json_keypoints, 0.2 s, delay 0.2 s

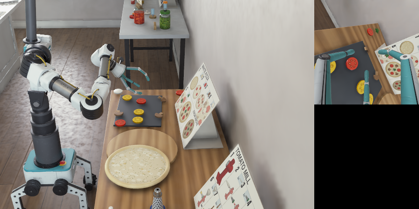R 600 -37 110, 76 9 -64, 42 -82 38, 87, tips 0 -51 199, 43 25 199, -43 25 199. Base. Camera 607 -1894 1066, 4 86 -50, 100 -4 0
{"arm": {"points": [508.9, -48.0, 187.7, 577.4, 6.8, 89.9, 622.6, -81.0, 130.8], "thumb": [0.0, -51.1, 199.3], "index": [42.5, 24.6, 199.4], "middle": [-42.6, 24.6, 199.4]}, "base": [0.0, 0.0, 0.000]}

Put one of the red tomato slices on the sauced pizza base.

{"arm": {"points": [507.7, -46.3, 165.6, 577.6, 5.7, 68.8, 619.9, -77.9, 107.5], "thumb": [0.0, -47.1, 199.3], "index": [40.5, 23.6, 199.4], "middle": [-40.6, 23.6, 199.4]}, "base": [0.0, 0.2, 0.000]}
